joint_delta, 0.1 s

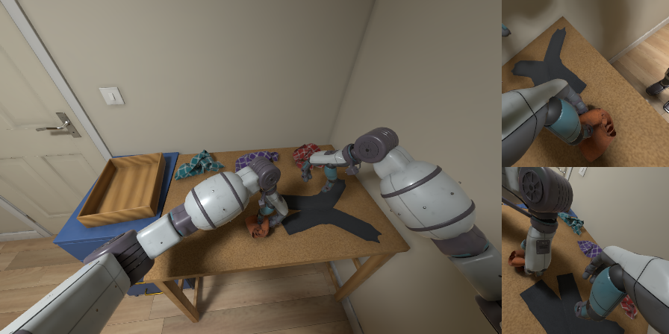R joints 37 47 -12 115 60 -80 -5, 634 -303 994, 0 0 -100, 82 57 0, 55, tips 21 20 153, 30 96 155, 6 96 154. L joints 63 13 -64 93 53 -92 -26, 581 -106 845, 1 42 -91, 3 91 42, 14, tips 22 -42 153, 30 -76 155, 6 -77 154. Torso joints 523. Base. Head -6 41. Camera 167 -8 1505, 75 -8 -66, -10 -99 0

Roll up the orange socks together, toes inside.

R500500500500500500500501t500500500i500500500m500499500 L478515527515519545479511t498508501i500496500m500497500 B500500500
